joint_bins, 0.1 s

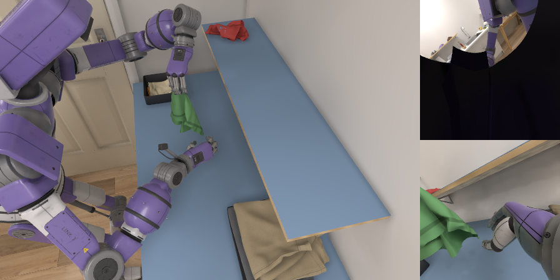R joints 44 35 -43 113 28 -31 76, 508 9 941, 15 84 -52, 98 -7 17, 33, tips 15 23 124, 21 71 126, 4 71 125, -13 72 122. L joints 96 33 -45 88 -68 104 125, 456 96 1123, -4 -8 -100, 44 89 -9, 0, tips 14 -40 124, 21 -52 126, 4 -50 125, -13 -47 122. Torso joints 452. Base. Camera 416 -625 1700, 13 64 -76, 97 -23 -3

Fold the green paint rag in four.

126 122 128 126 121 130 126 88 128 128 128 128 128 128 128 128 128 128 128 128 128 128 128 128 128 128 128 0 128 128 128 128 128 128 128 128 128 128 128 128 128 128 128 128
